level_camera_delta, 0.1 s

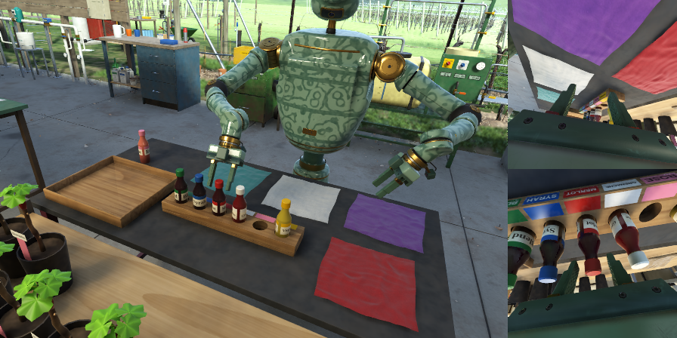R -81 518 841, -18 82 -54, 95 0 -32, 52. L 427 505 846, -56 82 10, -17 0 -99, 59. Base. Camera 666, 3 48 88, 100 -5 0

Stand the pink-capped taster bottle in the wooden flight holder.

R503491505 L500500500 B500500500
